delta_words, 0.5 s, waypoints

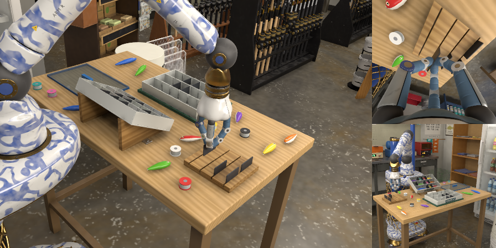R 102 562 804, 0 100 1, 74 0 -68, 0, tips 0 -10 146, 6 4 146, -6 4 146. Base. Camera 647, 3 53 85, 100 -6 0

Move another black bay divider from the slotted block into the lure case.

R right 1 up 20 away 130 cw 1t500510495i488493492m512492492 B500500500
